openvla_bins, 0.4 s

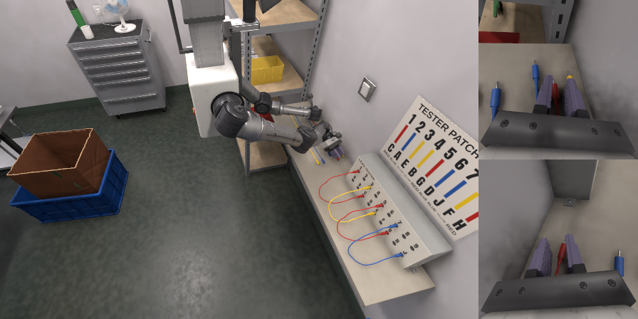R 557 -27 1261, 51 85 -11, -82 45 -34, 25. L 467 -340 1522, 5 -38 92, 100 1 -5, 20. Base. Camera 1004, -3 -64 -77

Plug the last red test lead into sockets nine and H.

128 133 135 128 128 128 67 128 133 134 128 128 128 55 128 128 128
